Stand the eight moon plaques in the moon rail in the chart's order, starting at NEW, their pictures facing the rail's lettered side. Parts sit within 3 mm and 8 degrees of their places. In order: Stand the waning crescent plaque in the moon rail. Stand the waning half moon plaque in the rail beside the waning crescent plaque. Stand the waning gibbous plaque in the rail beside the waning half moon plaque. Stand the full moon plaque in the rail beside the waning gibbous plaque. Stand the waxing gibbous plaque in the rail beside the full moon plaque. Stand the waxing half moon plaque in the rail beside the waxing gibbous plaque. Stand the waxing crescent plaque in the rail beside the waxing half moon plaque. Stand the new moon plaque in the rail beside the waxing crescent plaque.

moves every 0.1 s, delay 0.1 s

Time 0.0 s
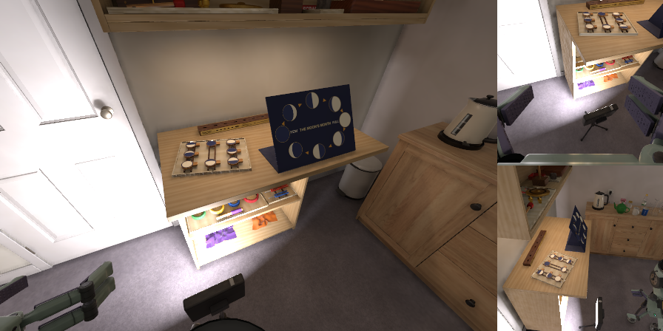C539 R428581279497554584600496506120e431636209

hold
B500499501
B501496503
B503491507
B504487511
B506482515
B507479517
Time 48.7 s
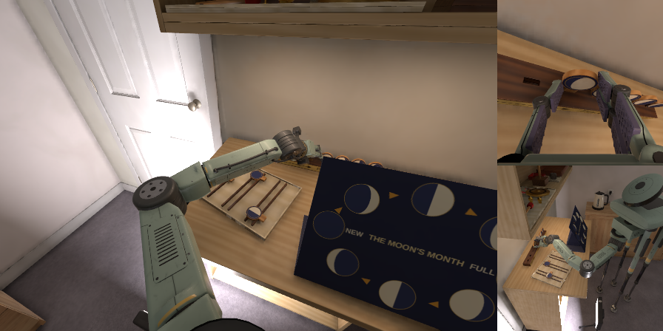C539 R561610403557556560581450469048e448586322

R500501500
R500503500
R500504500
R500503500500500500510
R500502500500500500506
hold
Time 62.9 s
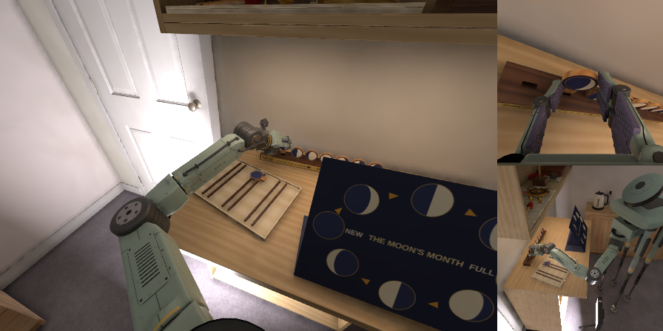C539 R534607414559554560579447470048e437595314

hold
R500503500
R500505500
R500506500
R500505500
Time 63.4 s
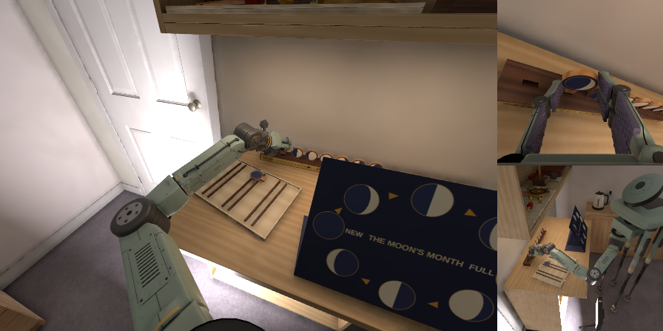C539 R534608414559555560579447470048e437596313

R500505500
R500505500e498500498
R500505500500500500500
hold
hold
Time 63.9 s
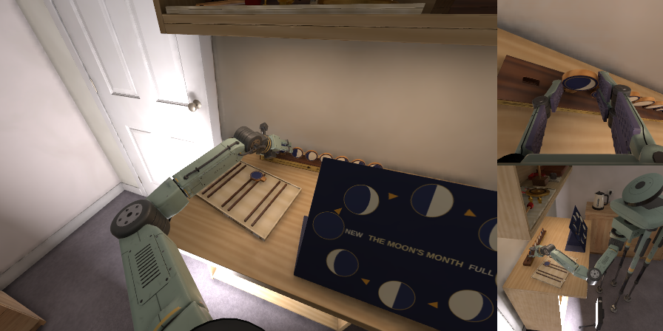C539 R534611414559554560579447470048e437597313

hold
R500502500
R500503500500500500510
R500503500500500500506
hold
hold
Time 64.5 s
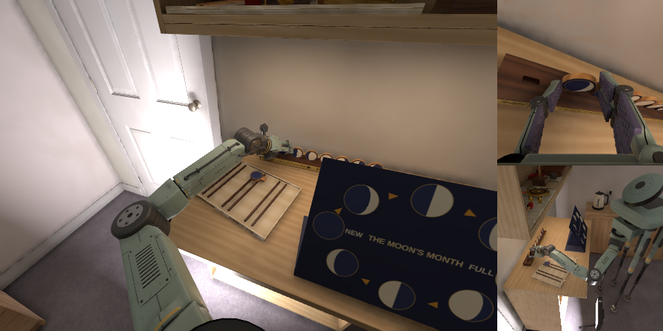C539 R534612414559554560579447470054e437597313

R499500499
R497497497
R494493494
R490489490
R487489487498499499504
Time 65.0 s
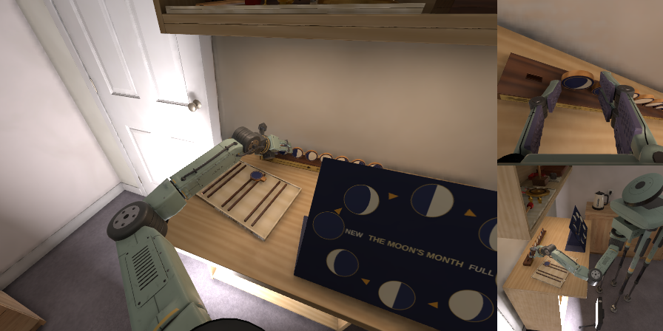C539 R532610412559554560579447470054e436597312

R486494487488494496500
R485499487477488494500e496486499
R484503485469483492500e499480503
R483503484466481491500e500481503
R482503483465480491500e501484503
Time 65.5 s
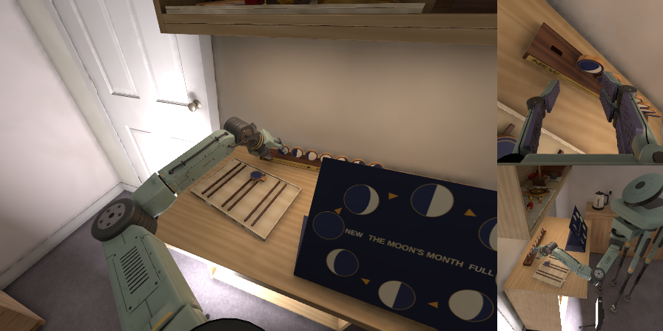C539 R524609404554568549576435507058e432591310

R483503482465480491500e502488503
R483504482464479491500e504490505
R483503482464479492500e502491502
R483503482464479492500e502493502
R483502482464479491500e502497502
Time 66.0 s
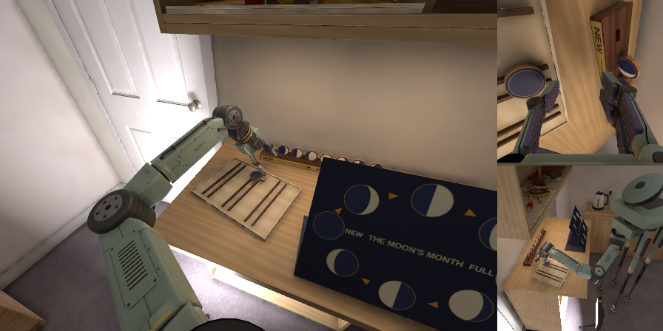C539 R516610396553581523553446566058e432585311

R484502482465480491500e501500501
R484502483466480492500e500502500
R487502487473485494500e500502500
R492501491482490496500
R496500495491495498500
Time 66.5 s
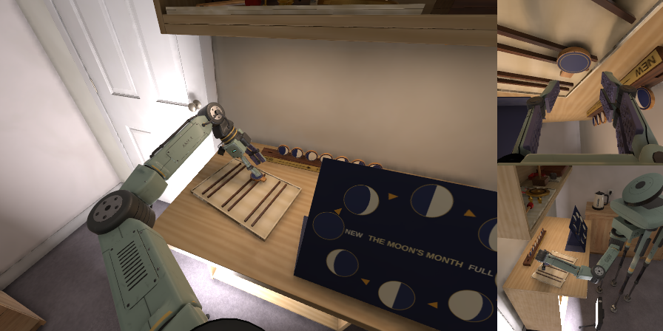C539 R507611386563578493516495599058e432586310

hold
R500500500499500500500
hold
R500502500
R499511501
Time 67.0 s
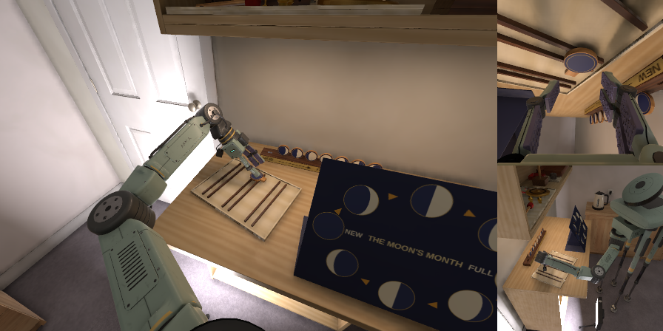C539 R506612385564576491513501599058e432586310

R497519501501499500500
R498518501
R499511500
R500506500
R500503500500500500460
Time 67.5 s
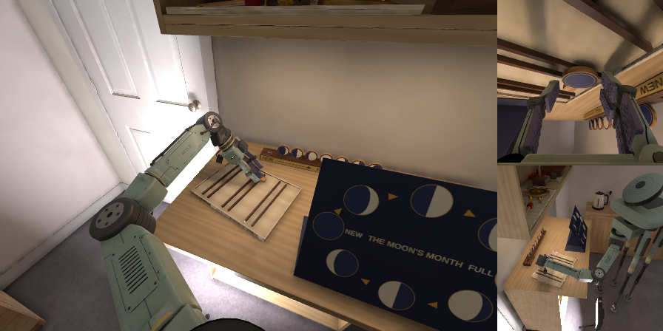C539 R506619386564576492513500599058e432590309

R500501500500500500460
R500500500500500500460
R500500500500500500460
R499500500500500500490
R500500500500500500490
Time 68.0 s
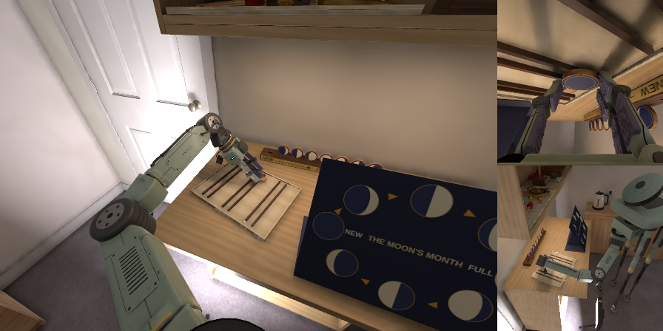C539 R506619386564576492513500599049e432591309

R500500500500500500490
hold
R500499500
R500493500
R500487501502501501500e500489502
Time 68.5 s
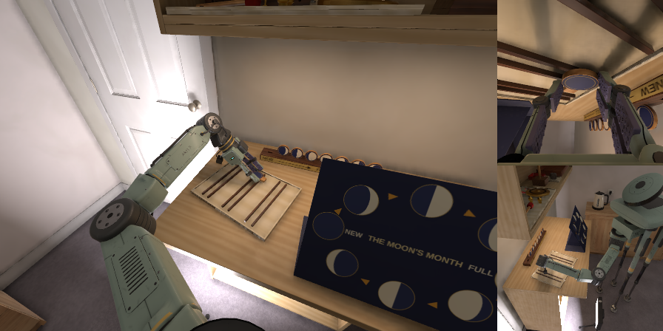C539 R505619386564576492513500599048e432591309

R502483506511507503500e501485503
R505483512522513505500e500487501
R508487517530518507500e501490502
R509491521534521509500
R510493524535522510500
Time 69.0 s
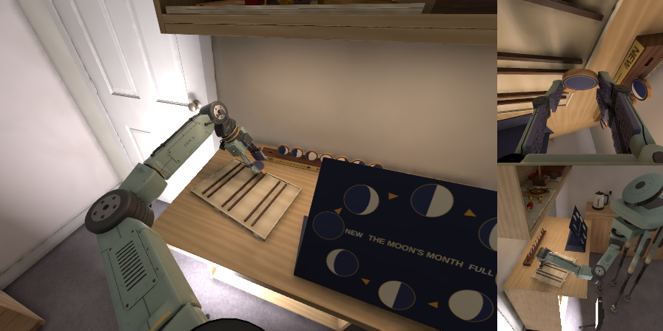C539 R508611391557582506534469589048e432585310

R511495526535521510500e502502502
R512497526535521509500e500504500
R512498527536521510500e498508497
R512498526535520510500e499512498
R513498526535521510500e499517497
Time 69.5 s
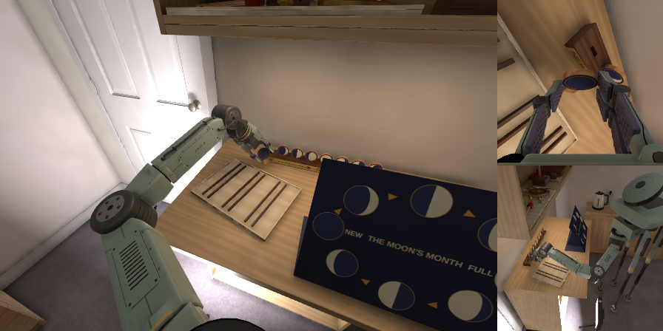C539 R514609405551577538570437535048e433586311

R513498525535521509500e500519498
R512498524533520509500e501519498
R509499520527515508500e502516499
R506500514519510505500
R503501507510505502500
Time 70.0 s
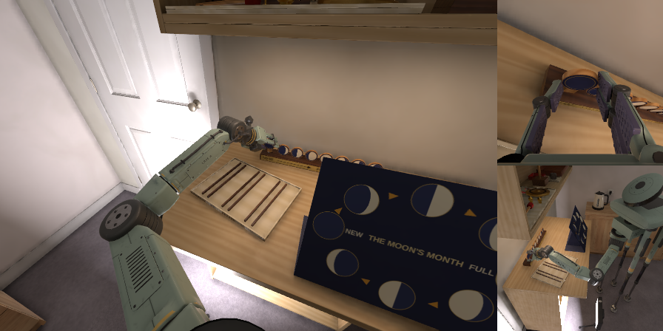C539 R520607417556560558581446478048e434594311

hold
hold
hold
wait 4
R501503500
R501505500501501500500
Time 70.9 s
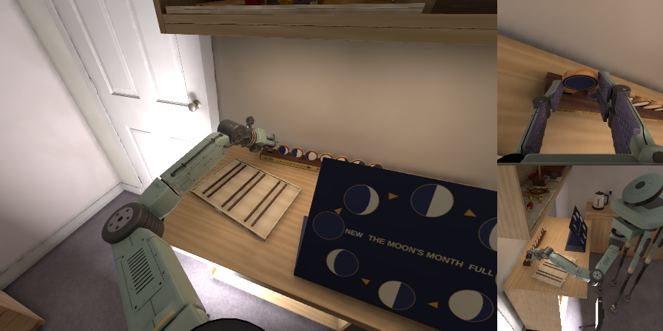C539 R521607418557556560581450470048e434596311

R501506500
R500505500
R500505500
R500505500
R500505500
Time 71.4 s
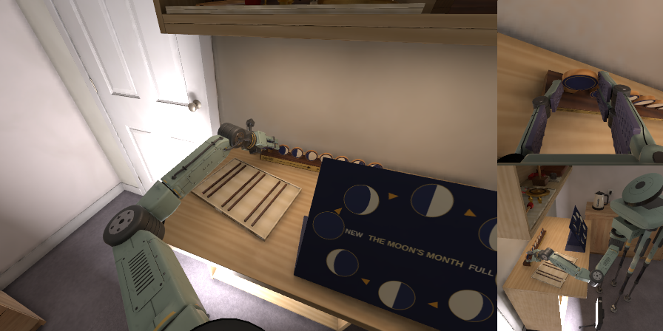C539 R521610419558555561581450468048e434598310

hold
hold
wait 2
R500501500
R500502500
R500503500
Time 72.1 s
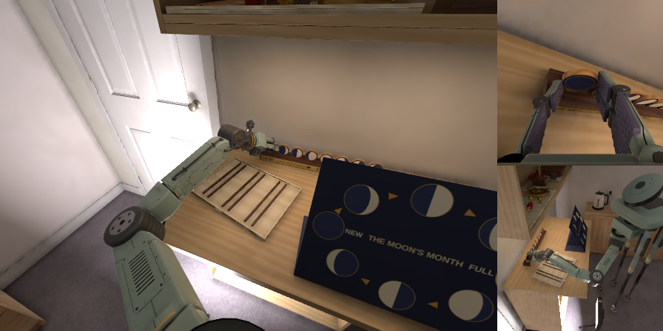C539 R521611418558555560581450468048e434599310

R500503500500500500510
R500502500500500500506
R500501500
hold
hold
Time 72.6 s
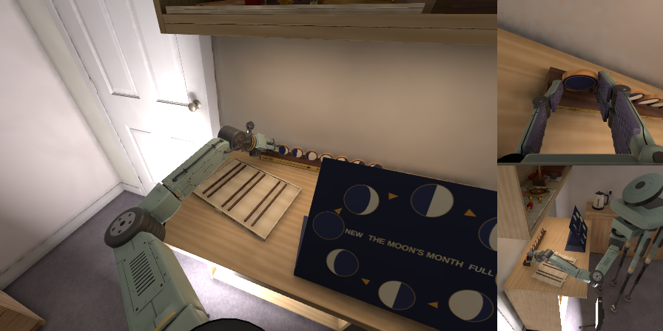C539 R521612419558555560581450468048e434600310

hold
R499501500
R497497497
R494493493
R491489490
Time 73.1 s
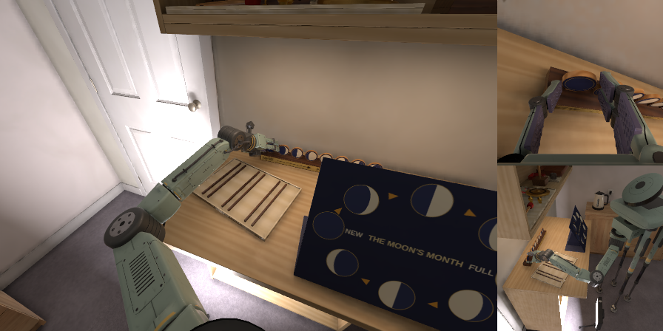C539 R520612418558555560581450468054e434600309

R489486489500500500526
R492479492e492488495
R497470497e497482501
R500462500e501477506
R501462500e502478506
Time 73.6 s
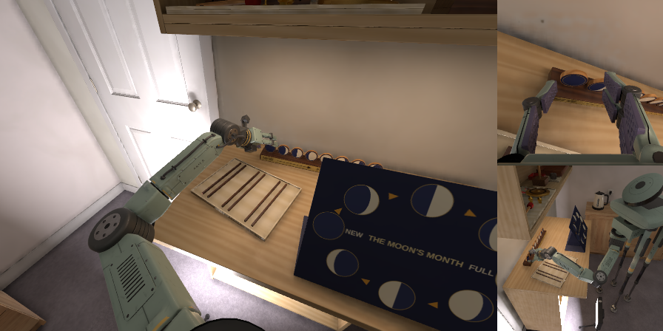C539 R516604414557555560581450469065e430595307

R501467500e502480505
R500479500
R500490501
hold
R500500500
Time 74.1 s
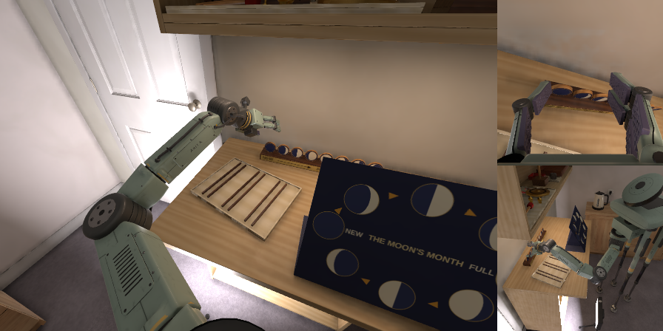C539 R516588414557555560581450469080e431586309

hold
hold
hold
hold
hold
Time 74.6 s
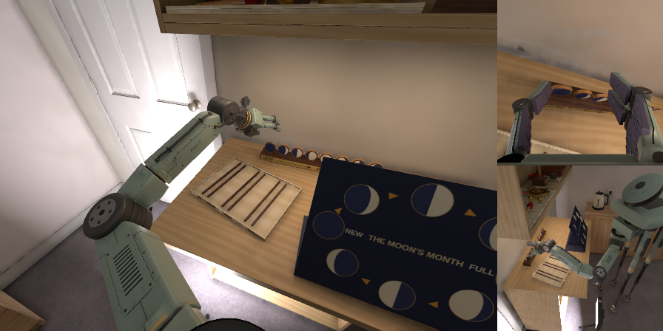C539 R516588414558555560581450468080e431586309

hold
hold
hold
hold
hold
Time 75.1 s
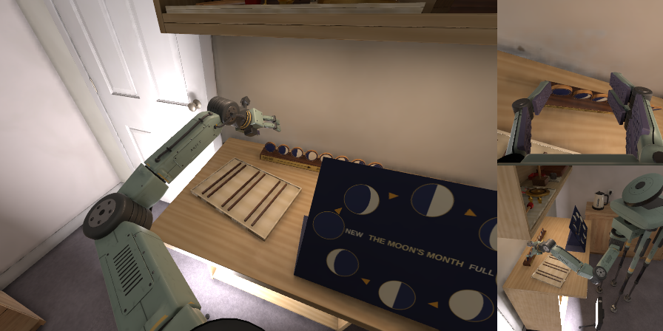C539 R516588414558555560581450468080e431586309

done
